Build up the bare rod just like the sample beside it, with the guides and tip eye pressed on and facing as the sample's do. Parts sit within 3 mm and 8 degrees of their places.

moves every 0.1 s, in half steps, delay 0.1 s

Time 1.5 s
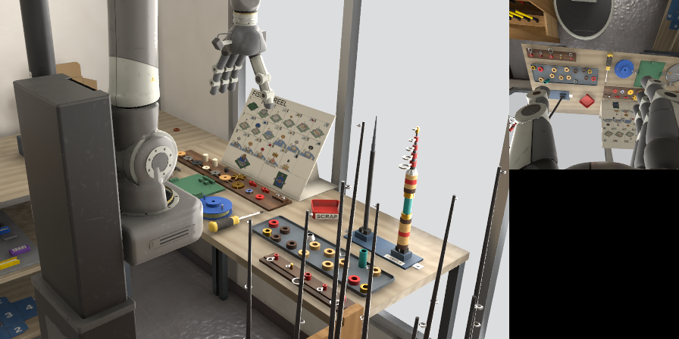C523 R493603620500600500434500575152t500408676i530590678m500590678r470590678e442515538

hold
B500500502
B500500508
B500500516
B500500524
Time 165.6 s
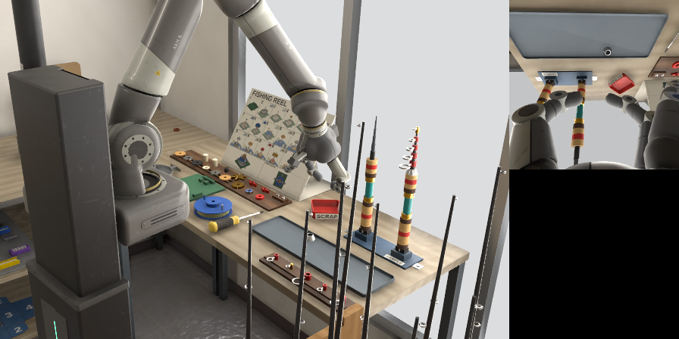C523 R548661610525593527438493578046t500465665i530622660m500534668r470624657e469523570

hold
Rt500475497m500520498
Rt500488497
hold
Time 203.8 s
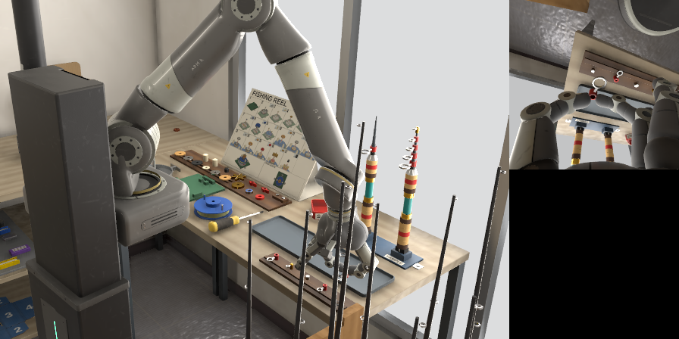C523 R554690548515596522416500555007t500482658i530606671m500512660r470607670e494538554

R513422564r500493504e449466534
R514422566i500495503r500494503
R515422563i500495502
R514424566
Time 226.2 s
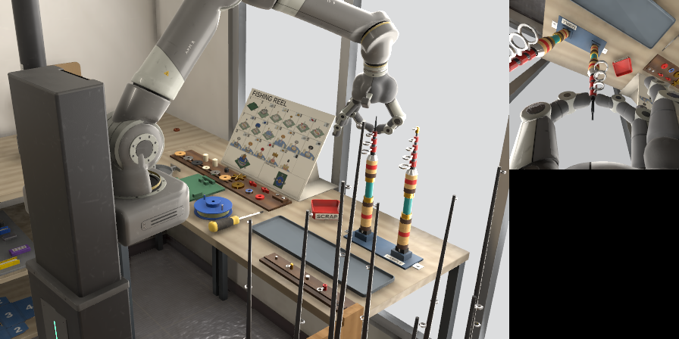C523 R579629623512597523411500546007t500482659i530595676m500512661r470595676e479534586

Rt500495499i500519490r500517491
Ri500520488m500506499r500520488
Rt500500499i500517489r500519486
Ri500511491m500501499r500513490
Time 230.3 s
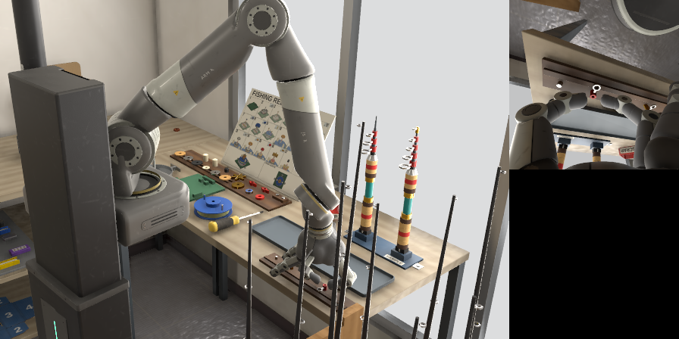C523 R543706557514597522417499556021t500477658i530625657m500521660r470624657e503546553

R500500500
hold
Rt500504500m500496500
Rt500505500m500495500
hold
Rt500504500m500495500
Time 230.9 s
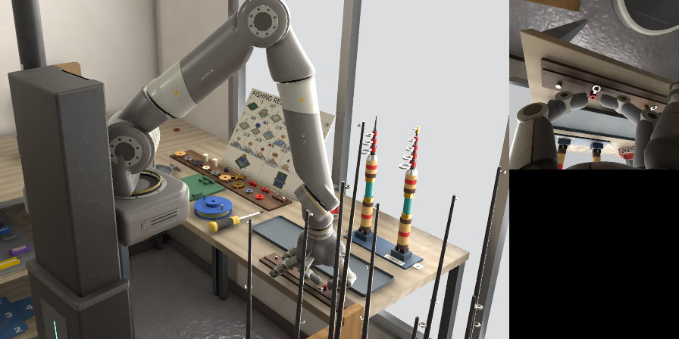C523 R543706557514597522417500556016t500479658i530625657m500518660r470624657e503546553

Rt500503500m500495500
Rt500503500m500495500
Rt500503500m500495500
Rt500504500m500495500
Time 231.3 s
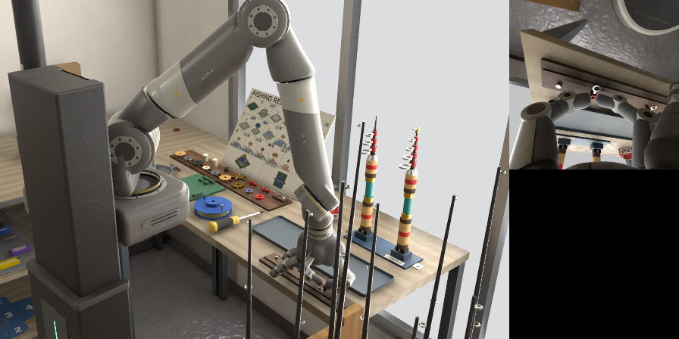C523 R543706557514597522417500556008t500482658i530625657m500514660r470624657e503546553

Rt500504500m500495500
Rt500500499m500499499
Rt500502498i500497503m500495497r500497503
Rt500504497i500493506m500492495r500493506
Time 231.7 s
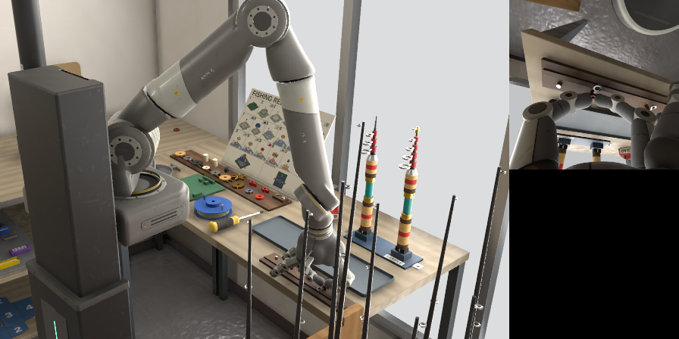C523 R543706557514597522417500556003t500484659i530625657m500511661r470624657e503546553

R500496500t500505497i500493506m500492495r500493506
R500482500t500506497i500492506m500491495r500492506
R500466500i500492506r500492506
R501452502i500492506r500492506
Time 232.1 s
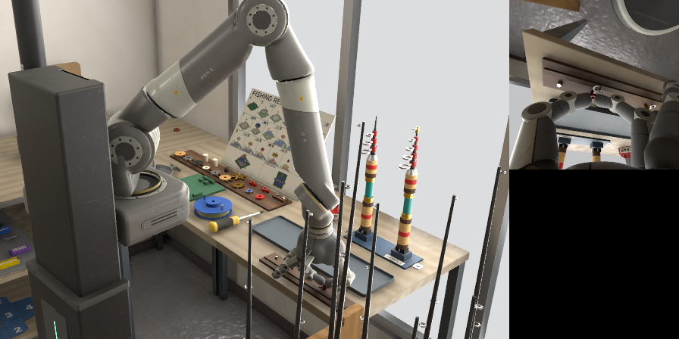C523 R543705557514597522417500556003t500484658i530618663m500510660r470618663e502545554

R502442506i500492505r500492505
R507428517i500492505r500492505
R513416531i500492505r500492505
R518414544i500492505r500492505
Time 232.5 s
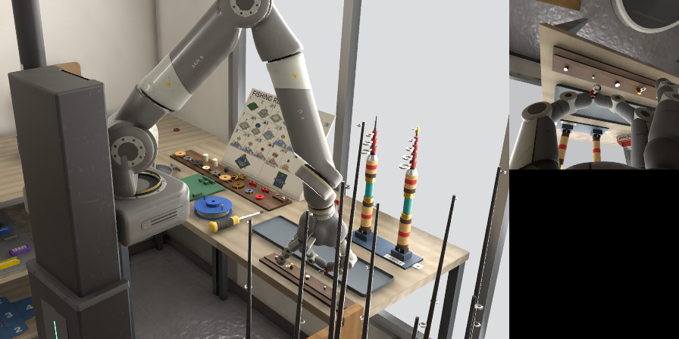C523 R544692559514596522417500556003t500484658i530608669m500510660r470608669e492537559

R523416556i500492505r500492505
R526416558
R524416559
R525416561
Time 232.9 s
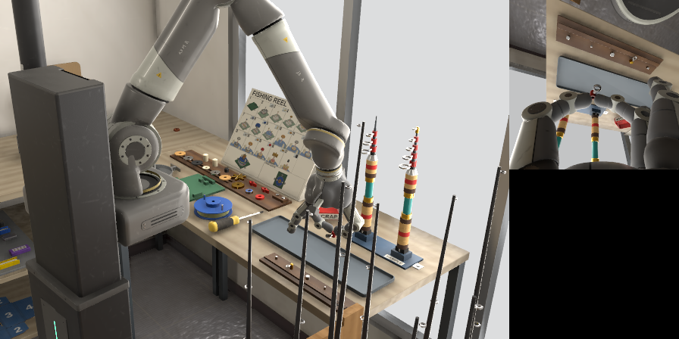C523 R549673570514597522417500556003t500484658i530599675m500510660r470599675e479528568

R527418560
R526418558
R524418559
R524416559
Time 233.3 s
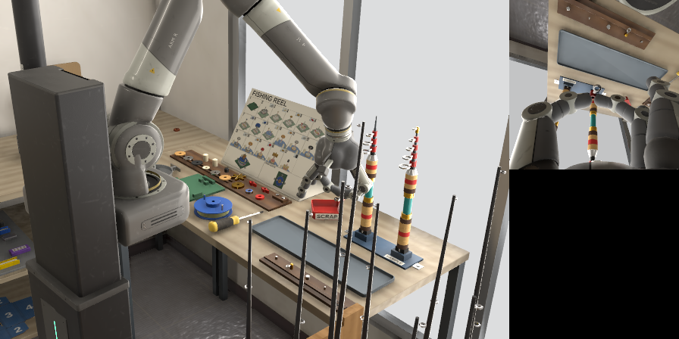C523 R555654583514597522417500556003t500484658i530598675m500510660r470598676e469524572

R524416559e478490498
R526418558
R525418557
R525416561
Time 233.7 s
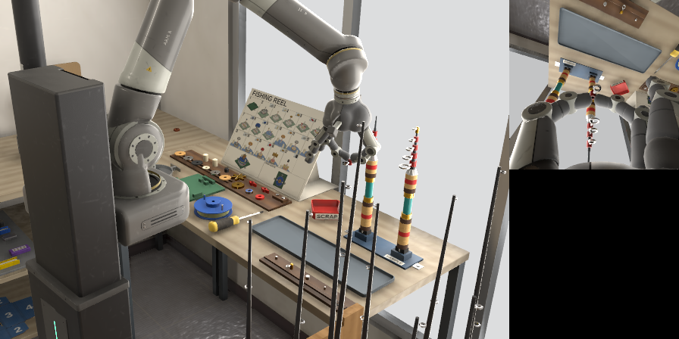C523 R560635596514597522417500556003t500484658i530598675m500510660r470598676e463522572

R527420560
R534430562
R540444561
R547464563
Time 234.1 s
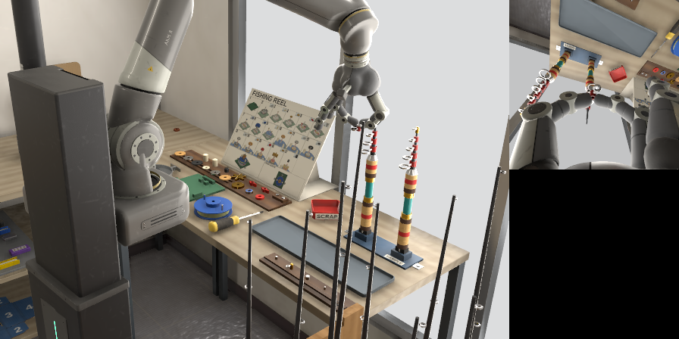C523 R566618609514597522417500556003t500484658i530598675m500510660r470598676e464523576

R551480557
R547494546
R536502531
R519504514
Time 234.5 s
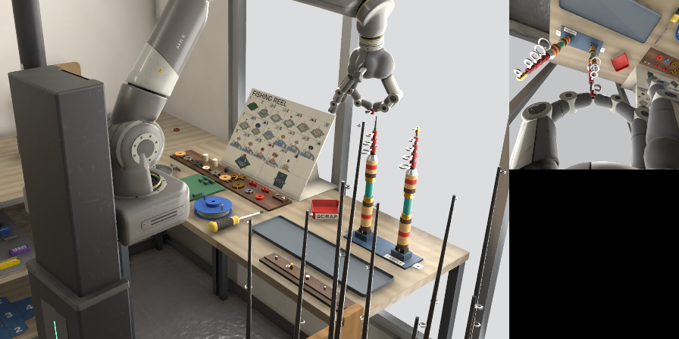C523 R577612621514597521417499556003t500484658i530598675m500510660r470598676e473529583

R504502505
hold
hold
R500500500499498498500
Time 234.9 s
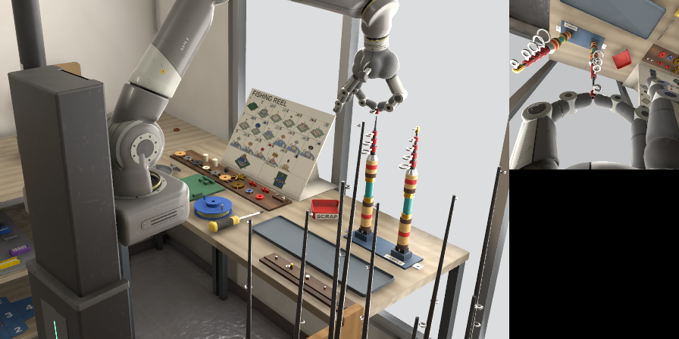C523 R579613623514597522417500556003t500484658i530598675m500510660r470598676e475531584

R500502500499496498500
R500502500499494498500
R500504500
R500504500500496500500
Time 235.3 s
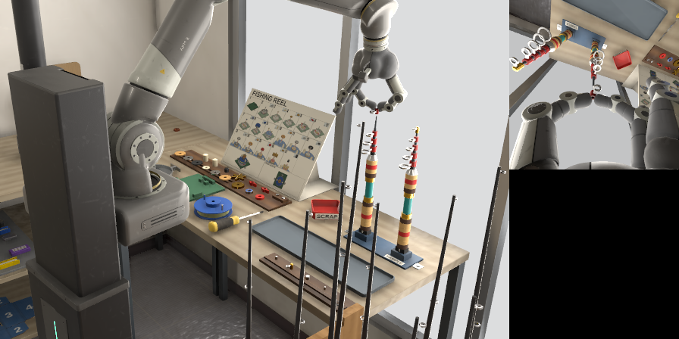C523 R579613623515597522415501553003t500484658i530598675m500510660r470598676e475531584

R500502500499496498500
R500502500499496498500
R498502501500496500500
R500506500498496501500
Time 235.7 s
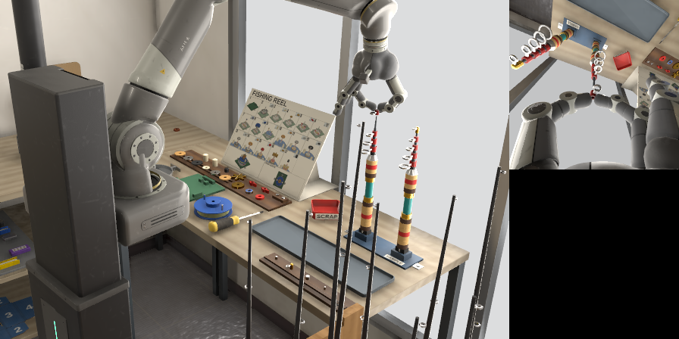C523 R579614623515596522414502551003t500484658i530598675m500510660r470598676e475531584

R502510499
R501508502
hold
hold
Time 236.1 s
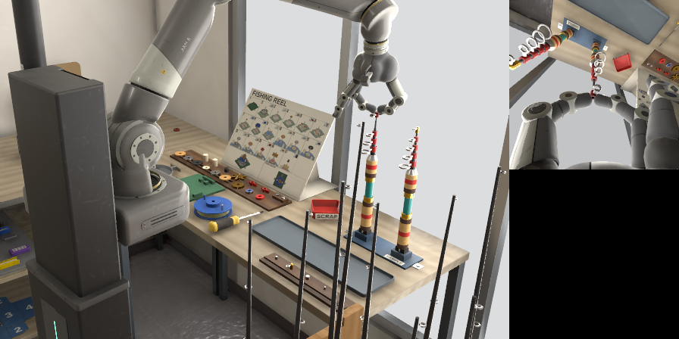C523 R579615623514597521413502549003t500484658i530598675m500510660r470598676e475531585

hold
R499514498
R499528498
R500528500
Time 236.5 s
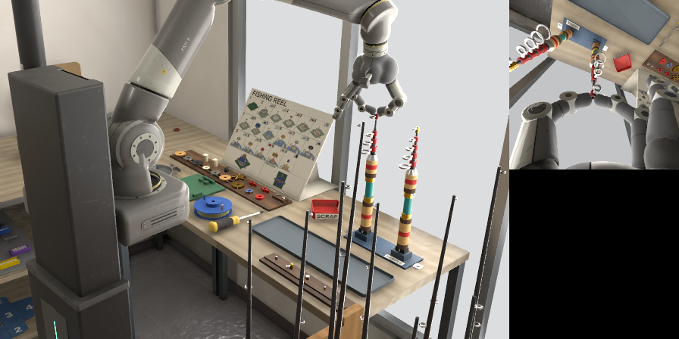C523 R579617623514597521413502549003t500484658i530598675m500510660r470598676e475531585

R500522500
R497520499
R500518500
R500512500
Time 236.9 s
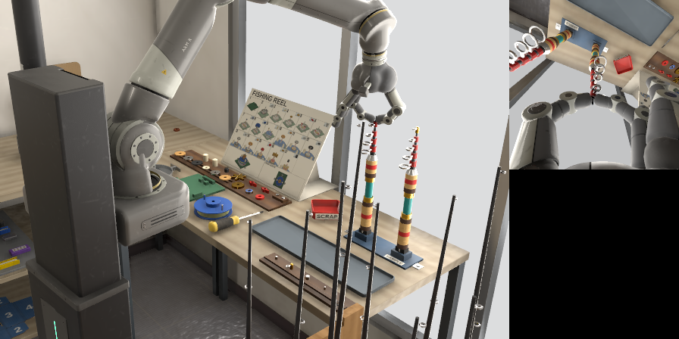C523 R579623623514597521413502549003t500484658i530598675m500510660r470598676e476532586

hold
hold
R500504500500500500500
Rt500508495i500501499m500488494r500501499
R500504500500498500500t500513492i500503498m500480488r500503498
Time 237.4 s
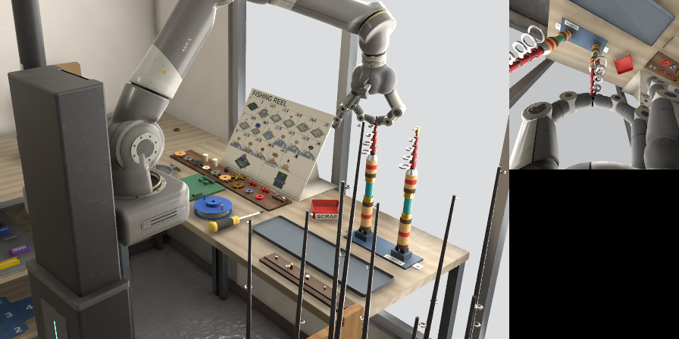C523 R579623623514597521413502549003t500484658i530598675m500510660r470598676e476532586

R500506500500496500500t500517489i500502498m500474482r500502498
R500512500t500518488i500499500r500499500
R500518500i500497501m500473481r500497501
R500526500i500496502r500496502
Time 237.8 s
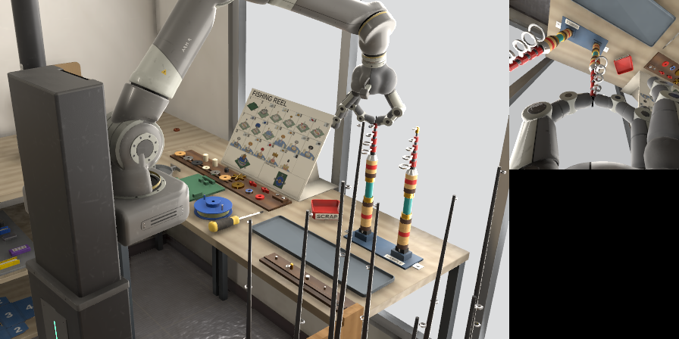C523 R579623623515596522412503548003t500484658i530599674m500511660r470599674e476532586

R501530502
R499536503
R501538502
hold
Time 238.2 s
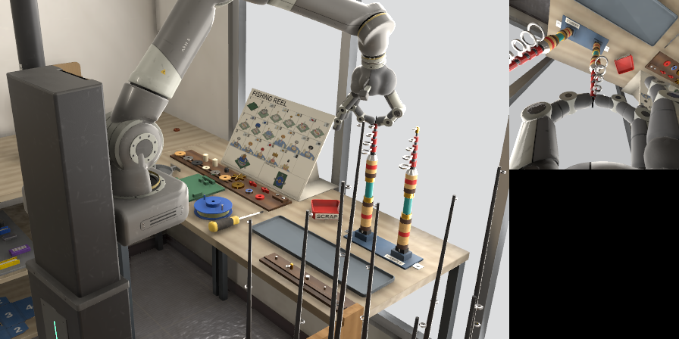C523 R579624623516596522412503548003t500484657i530596676m500511659r470595676e476532586

R501534502
R498526501e507504497
R498516501
R499506498
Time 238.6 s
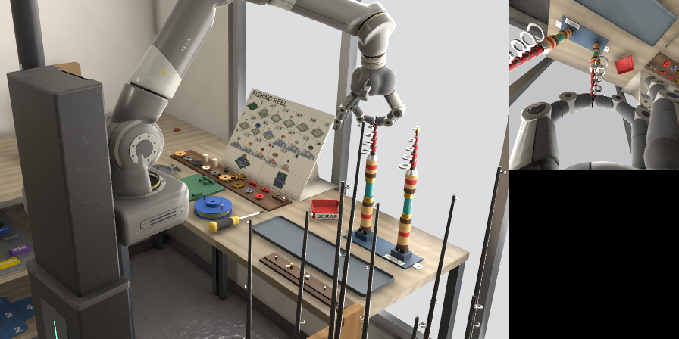C523 R579624623515596522412503548003t500484657i530596676m500511659r470595676e476532586

R500498500
R500494500
R500492500
hold
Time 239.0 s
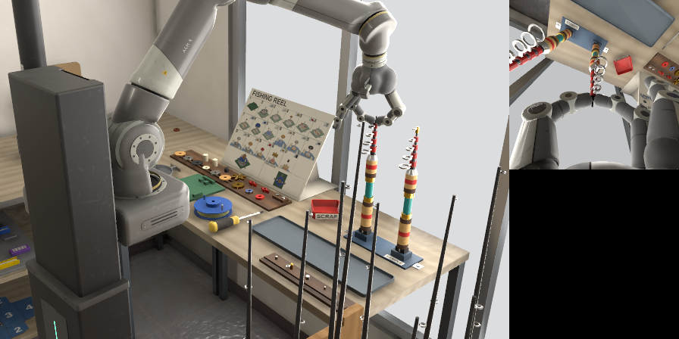C523 R579623623514597521412502548003t500484658i530596676m500510660r470595676e476532585

hold
hold
R500502500
R500506500
hold
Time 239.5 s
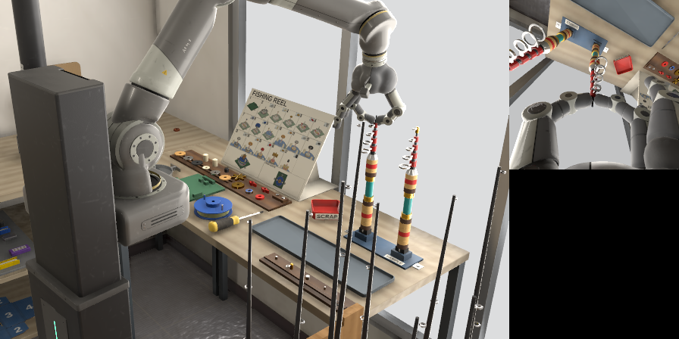C523 R579623623514597522412502548002t500484658i530596676m500510661r470595676e476532585

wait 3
Rt500509494m500485491
Rt500500501m500499500
Rt500498500m500501500
Rt500497500m500503500
Rt500496500m500505500
Rt500492500i500508496m500509500r500508496
Rt500494500i500517491m500509500r500517491
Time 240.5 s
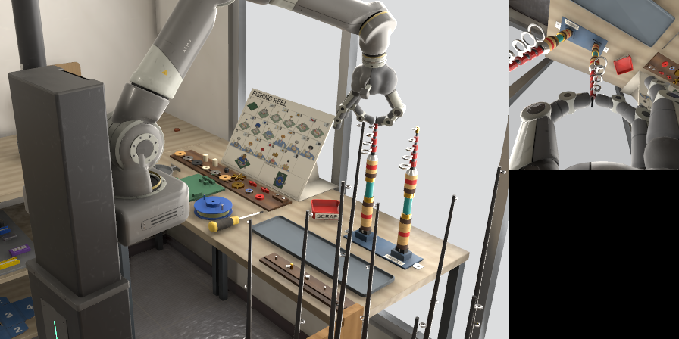C523 R579623623514597522412502548006t500483658i530595676m500512661r470595676e476532585

Rt500496499i500520489r500517490
Ri500516489r500516489
Ri500510492r500514490
Ri500510492r500512491
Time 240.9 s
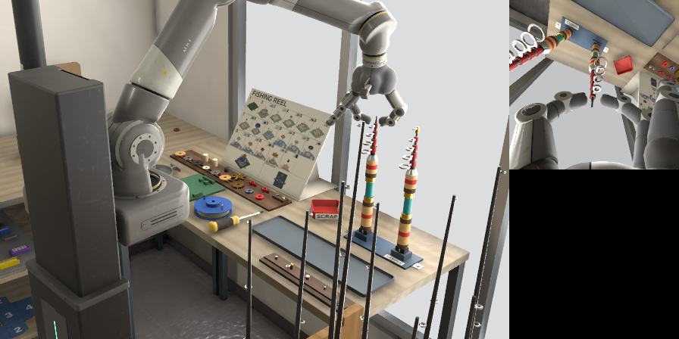C523 R579623623514597522412502548021t500477658i530615665m500521661r470612667e476532585

Ri500512490
Ri500510491r500503497
Ri500505496r500501499
R496492495t500501500
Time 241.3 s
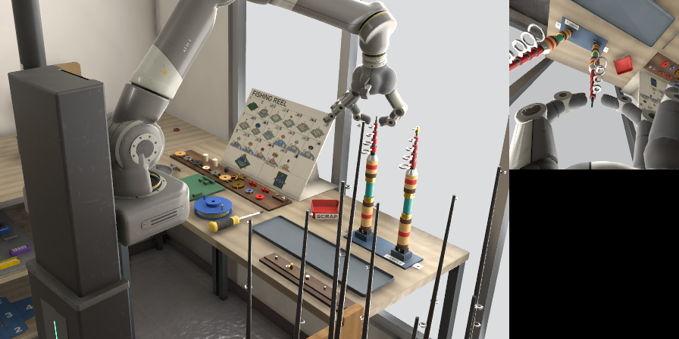C523 R579623623514597522412502548022t500476658i530623658m500521661r470624658e476532585

R492476486r500504497
R482470466
R469478446r500502498
R458502435
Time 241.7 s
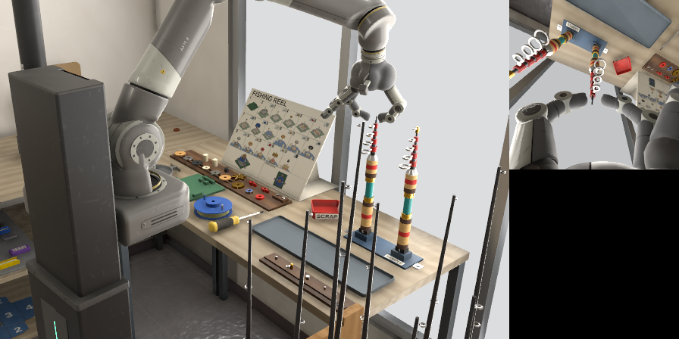C523 R578620621514597522412502548021t500477657i530625657m500521661r470624658e474530583

R451532438500502500500
R448556452
R448572463499502503500
R450580467499502503500
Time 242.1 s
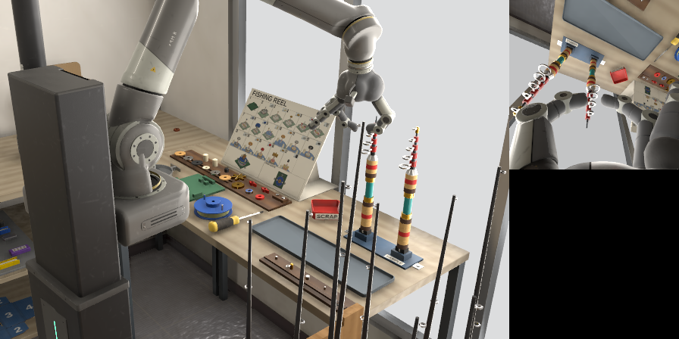C523 R567625607515596522413502549021t500477657i530625657m500521661r470625657e465524576

R450580467500504500500
R448580467
R448580467501502502500
R450580468501502502500
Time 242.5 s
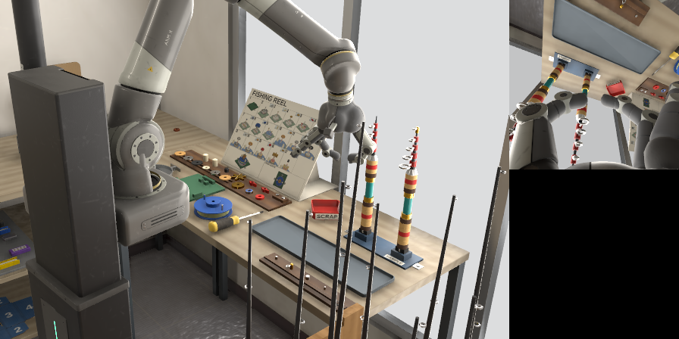C523 R555643600515596522414502550021t500477657i530625657m500521661r470625657e463522574

R450580467
R448580467498504501500e519504492
R448580469501504502500e525508492
R450580467501502502500e532512493
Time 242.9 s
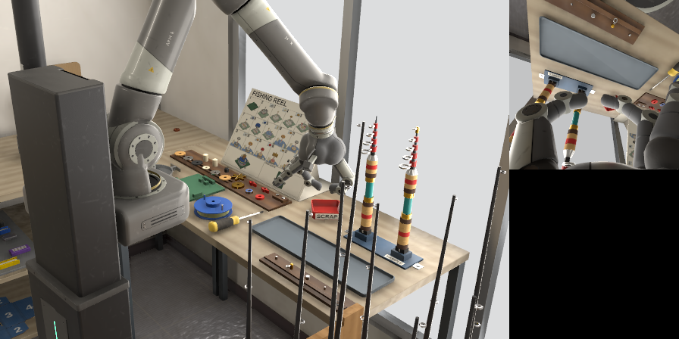C523 R544661593515597521415501552021t500477657i530625657m500521661r470625657e466523573

R450580467500502500500
R450578468500504500500
R453574470
R459568474
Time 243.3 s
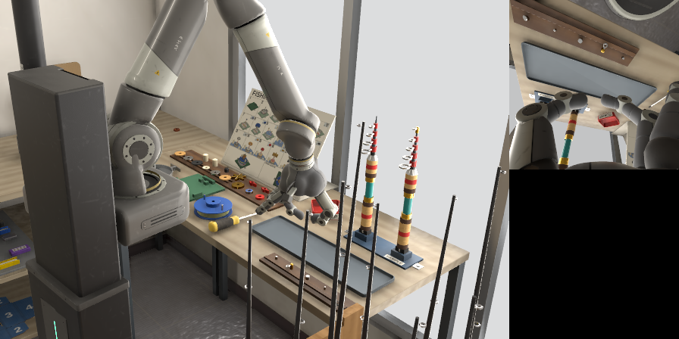C523 R533679586515597521416501554021t500477657i530625657m500521661r470625657e474526571

R470556480501500502500
R479546487
R485544491
R488542492500500500500
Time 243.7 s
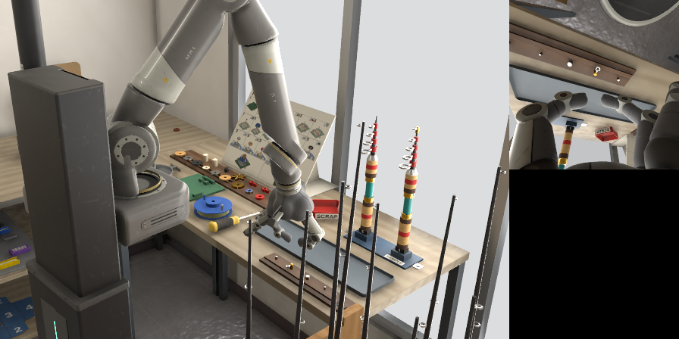C523 R526692581514597522416500555021t500477657i530625657m500521661r470625657e485531564

R491540495
R497526499e523518504
Re509506501
hold
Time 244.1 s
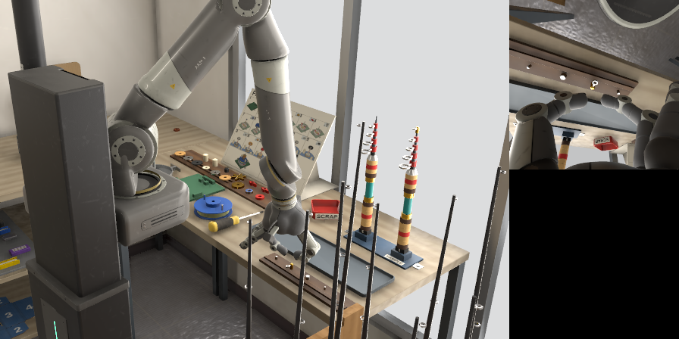C523 R524700580514597521417500555021t500477657i530625657m500521661r470625657e493537561

hold
R501512502
R500526500
R500528500
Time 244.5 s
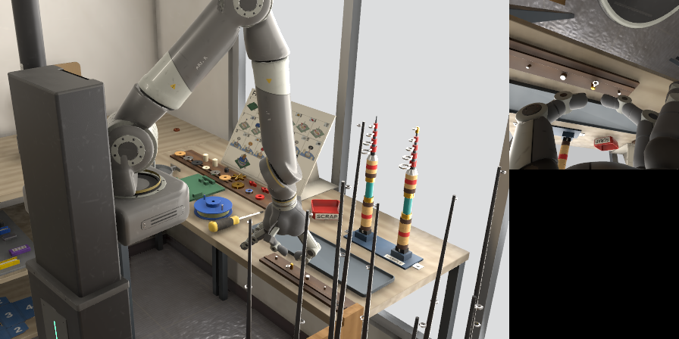C523 R524701580514597522416500555021t500477657i530625657m500521661r470625657e494537562

R502524499
R502514499
hold
hold
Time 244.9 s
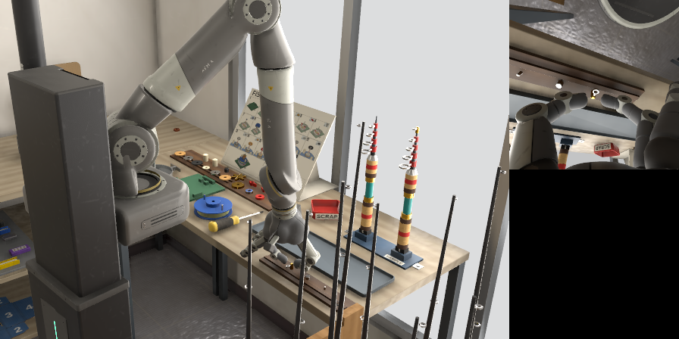C523 R524706580514597522416500555021t500477657i530625657m500521661r470625657e498542567

hold
Rt500504500m500494499
hold
Rt500504500
Rt500504500m500495500
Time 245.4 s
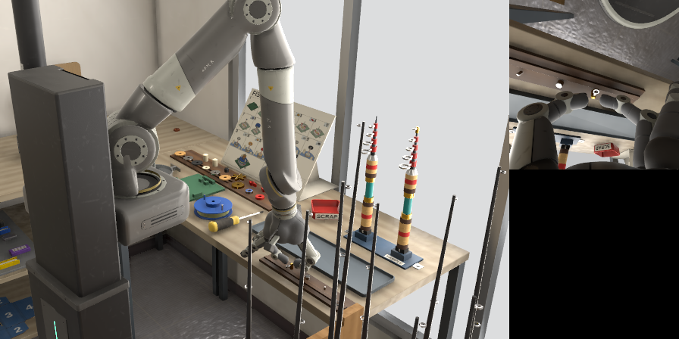C523 R524706580514597522416500555017t500478657i530625657m500519660r470625657e497542567

Rm500495500
Rt500503500
Rt500504500m500495500
Rt500504500m500495500
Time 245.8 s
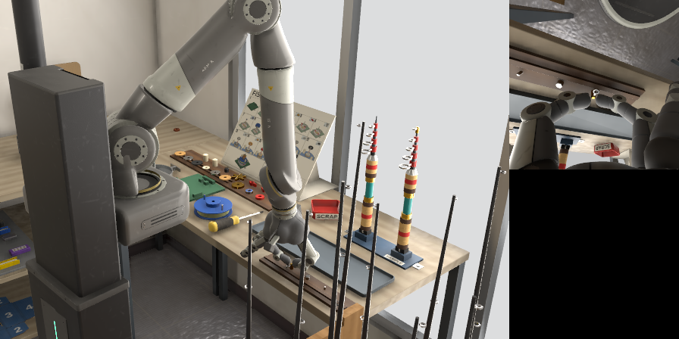C523 R524706580514597522416500555006t500483658i530625657m500512660r470625657e497542567

Rt500504500m500495500
Rt500499500m500499500
R500492500t500501499i500498501m500496498r500498502
R500476500t500503497i500495505m500493495r500493506
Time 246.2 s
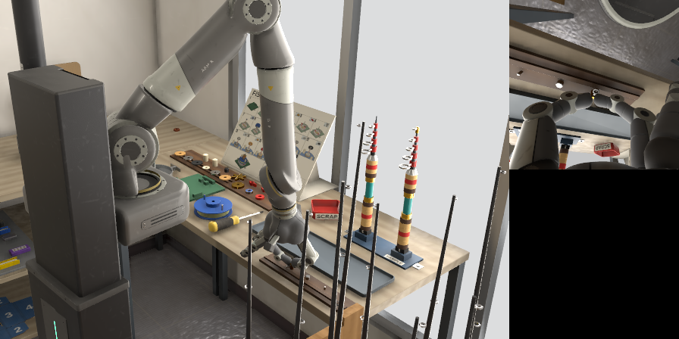C523 R524706580514597522416500555001t500485658i530625657m500510661r470625657e497542567

R498462501t500505497i500493506m500492495
R499456503i500492506r500493506
R503456503t500506497i500492506m500491495r500492506e466470460
R508458503i500492506r500492506e463472489
